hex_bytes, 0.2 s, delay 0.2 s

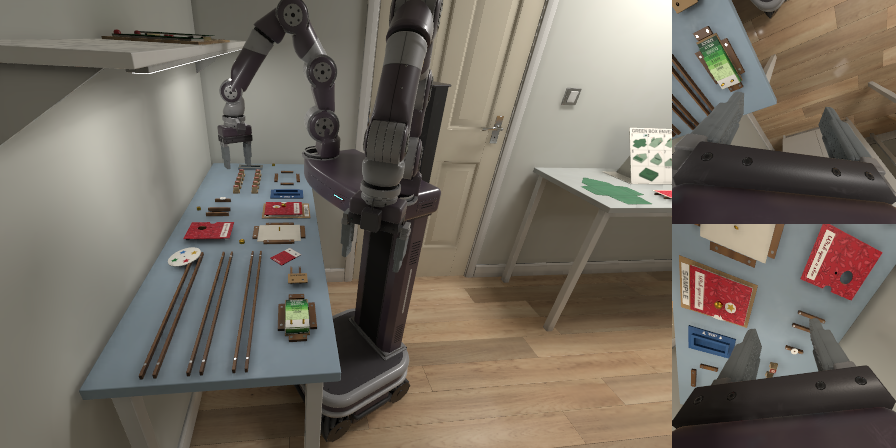R -305 375 1077, 0 100 0, -78 0 -62, 61. L 91 365 548, 0 100 -1, 91 0 -41, 94. Base. Camera 586, 3 48 88, 100 -6 0

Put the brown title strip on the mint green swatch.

7FC7FE80180080080059B8047FD7FE7FB7F98000007886B17C8
